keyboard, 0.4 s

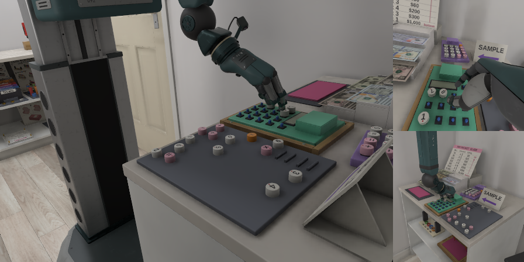R 153 205 593, 46 86 20, 40 -1 -92, 14, tips 15 26 124, 15 67 125, 7 43 73. Camera 1041, -3 40 92, 100 7 0

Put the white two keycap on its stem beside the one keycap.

> a95 r2 s39 e11 middle -1 1 1
